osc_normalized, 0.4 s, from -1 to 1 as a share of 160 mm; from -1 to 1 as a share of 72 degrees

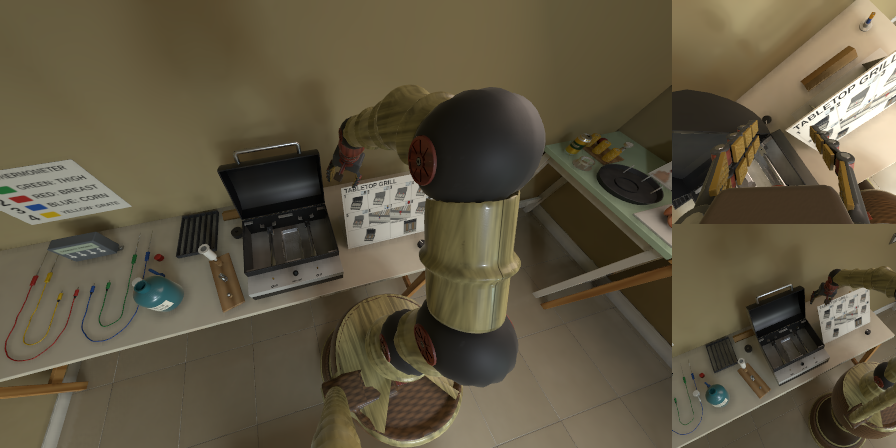R 604 -42 318, 31 -1 -95, -60 -78 -18, 82. Base. Camera 42 170 953, 51 -17 -85, -31 -95 0

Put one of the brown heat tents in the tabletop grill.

[0.316, -0.561, -0.025, 0.025, 0.038, -0.275, -0.24, 0.000, 0.000, 0.000]
